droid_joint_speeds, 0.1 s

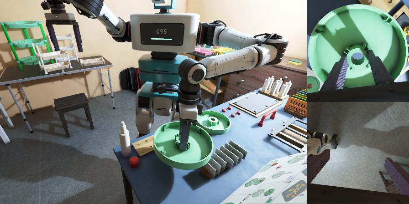R joints 113 -5 67 121 57 98 57, 183 -487 341, 0 0 -100, 0 -100 0, 128. L joints 87 32 -95 92 -93 83 -25, 495 144 111, 2 0 -100, -100 -9 -2, 46. Torso joints 393. Base. Camera 927 127 517, -85 -18 -50, -21 98 0

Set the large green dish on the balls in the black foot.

[0.00, 0.00, 0.01, 0.00, 0.01, 0.00, 0.00, 0.00, -0.06, 0.41, 0.01, 0.99, -0.14, 0.03, 0.40, 0.71, 0.001, 0.000, 0.000, 0.00]
